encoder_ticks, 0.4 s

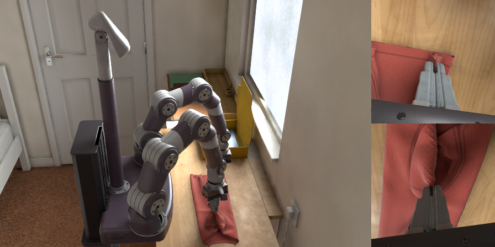R joints -40 24 35 100 -1 21 -74, 327 35 65, 0 -1 -100, -91 -42 1, 3. L joints 20 28 40 94 0 19 -110, 393 310 34, 0 0 -100, 100 0 0, 4. Torso joints 750. Base. Camera 119 -1166 1209, 6 86 -51, 100 -7 0
1591,2324,2446,3184,2039,2289,1210,3,2274,2362,2499,3117,2048,2263,800,4,750,0,0,2048

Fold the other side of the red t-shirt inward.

1581,2349,2470,3181,2045,2243,1195,0,2276,2370,2508,3117,2046,2246,801,3,750,0,0,2048
